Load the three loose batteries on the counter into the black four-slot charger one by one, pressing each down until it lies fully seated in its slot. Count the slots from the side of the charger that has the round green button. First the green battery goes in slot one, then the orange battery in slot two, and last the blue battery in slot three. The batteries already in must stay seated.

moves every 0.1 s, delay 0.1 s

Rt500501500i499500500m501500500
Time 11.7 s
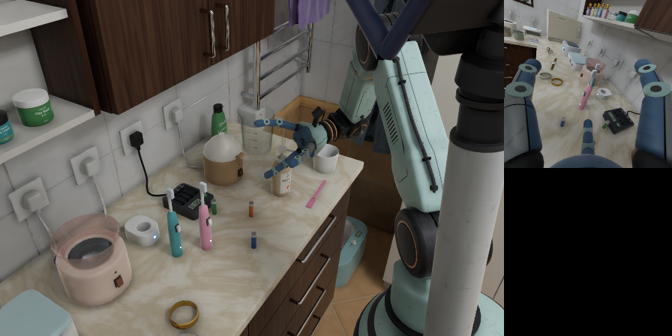C535 R514646472416507447449523583142t500418647i571541647m429541647e564571454

R498503499500500498500t500512500i490494500m510494500
R495507498501499496500
R492512497502498493500t500510499i491495499m509495499
R489516496503497490500t500507499i491495499m509495499
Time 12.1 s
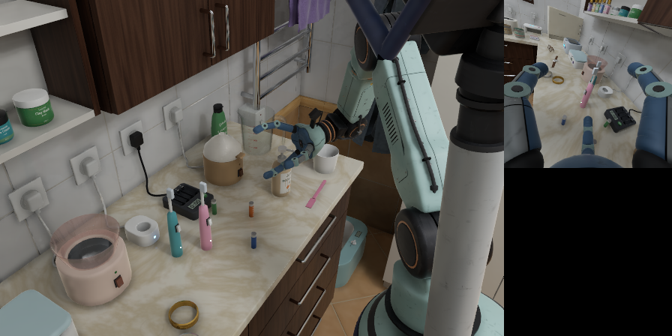C535 R512648471417511446449524583126t500429647i561535647m439535647e563571454

R489517496504497489500t500506500i490495500m510495500
R489517496505498489500t500505500i490494500m510494500
R490515497505498489500t500506500i489494500m511494500
R491515497505497488500t500507500i490494500m510494500
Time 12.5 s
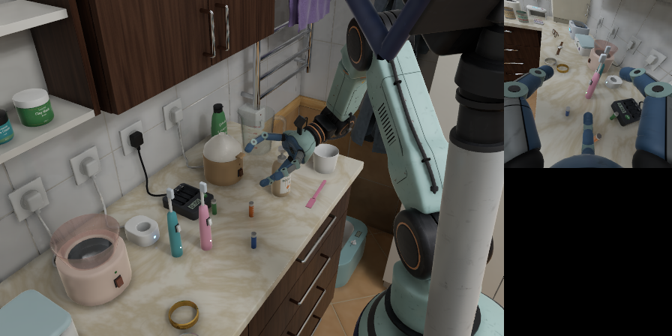C535 R507656469422527444450528582104t500437647i550529647m450529647e560570452

R492514498506498489500t500508500i490494500m510494500
R492513498506498489500t500508500i490494500m510494500
R492512499506498489500t500509500i490494500m510494500
R492512500507499489500t500509500i490494500m510494500
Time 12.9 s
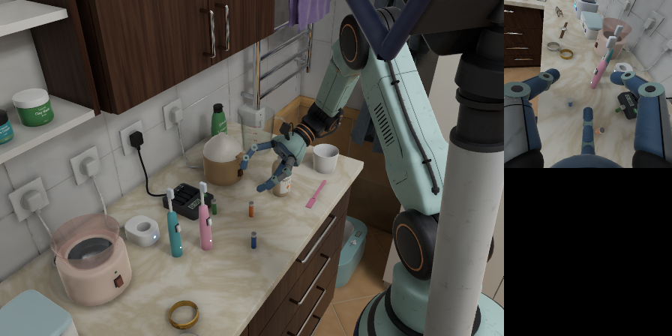C535 R504663468431545444452529583079t500446646i538522647m462522647e556568449

R493511501508499490500t500511500i490494500m510494500
R493511502508499490500t500512500i490494500m510494500
R493510504508499490500t500512500i496497500m504497500
R493508504509499491500t500512500i496498500m504498500
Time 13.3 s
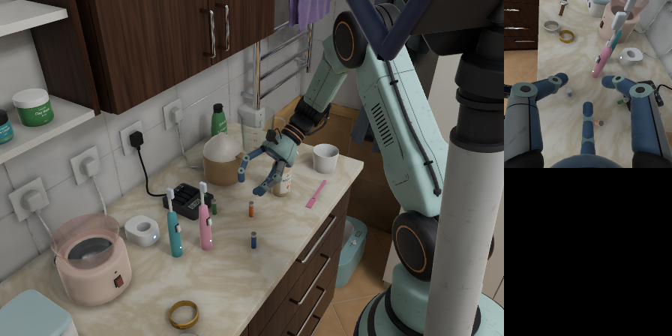C535 R501669469440561448455527585052t500460647i527515647m473515647e552565445

R493508505509500492500t500502500
R492507506510500492500t500502499i492496498m508496498
R491506508510500492500t500505500i499500500m501499500
R491506508510501493500t500504499i497498499m503498499
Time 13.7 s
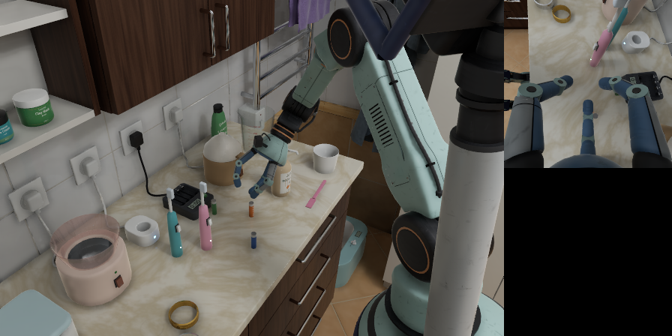C535 R498672472449575458457520588041t500466646i522513646m478513646e549563441

R490505509511501494500t500505499i497498499m503498499
R489503510512501494500t500501500i501500500m499500500
R488503511512501495500t500501501i503502501m497502501
R487503512511501496500
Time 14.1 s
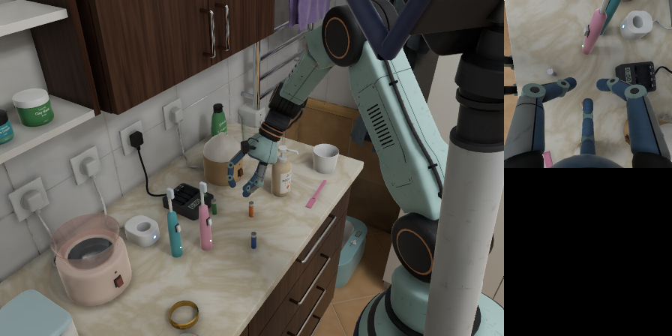C535 R494675477456585471459510591035t500471646i521512646m479512646e546561437

R486503513512501496500
R484504512513501497500
R481507512513502498500
R479510512512502498500
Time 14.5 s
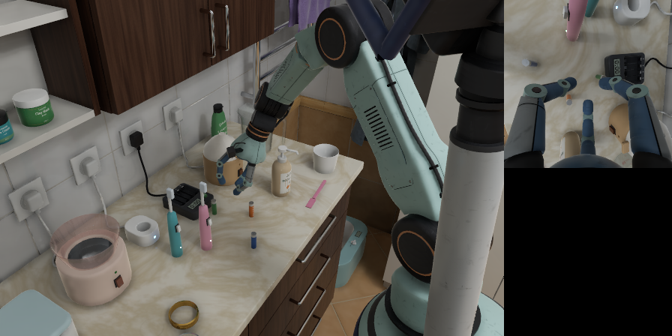C535 R487677483461591488461495592040t500472647i524514647m476514647e543560434

R479516511510501499500
R480524508509501500500
R485525505506501499500
R491521502
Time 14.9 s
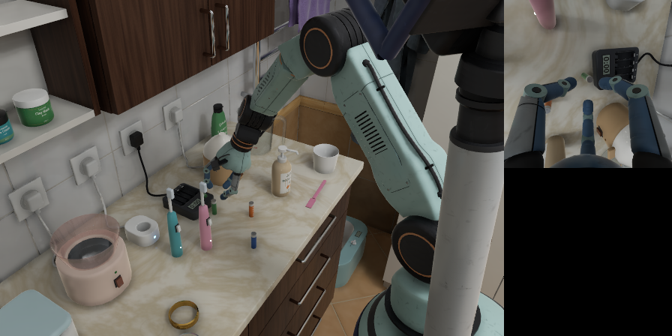C535 R478686488462593502462483591040t500472647i524514647m476514647e537564435

R497513500501500500500
R499505499
R500501499
hold
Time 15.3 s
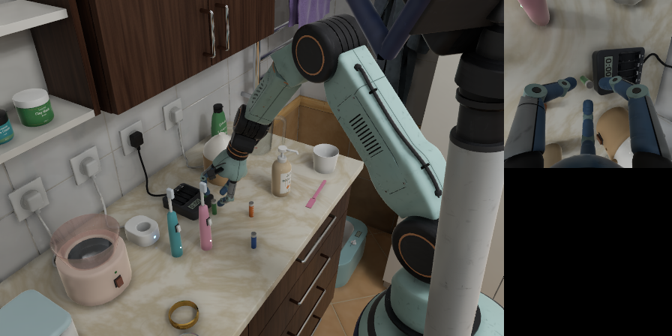C535 R477690488463593503462482591040t500472647i524514647m476514647e534568437

hold
R497505502
R492512503t500501500i499499500m501499500
R489514503t500502499i498498499m502498499
R490511503t500505499i494496498m506497498
